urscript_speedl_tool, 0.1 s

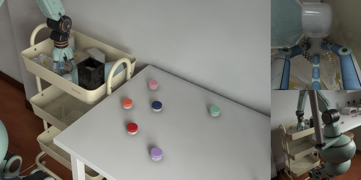R -270 839 1153, -1 100 -1, -100 0 10, 30, tips 0 -23 146, 20 11 146, -20 12 146. Base. Camera 821, 4 62 78, 100 -6 0

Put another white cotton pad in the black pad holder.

speedl(in_tool([0.000, 0.000, 0.000, 0.00, 0.00, 0.00]), a=5)
rq_move(204)
set_thumb([0.000, 0.026, 0.000])
set_index([-0.021, -0.010, 0.000])
set_middle([0.016, -0.011, 0.000])
set_base([0.000, 0.000, 0.00])
